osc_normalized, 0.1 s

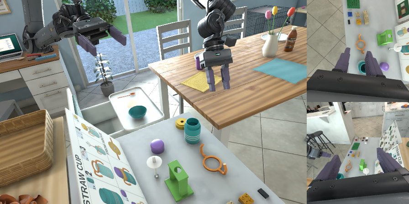R 494 -102 479, 89 31 -33, 33 -94 0, 94. L 627 213 294, 50 -15 -85, -25 -97 2, 40. Camera 1080 -197 651, -78 28 -56, 40 91 -10

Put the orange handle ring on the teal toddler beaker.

[0.000, 0.000, 0.000, 0.000, 0.000, 0.000, -1.00, 0.142, -0.080, 0.031, 0.004, -0.003, 0.116, 0.15]
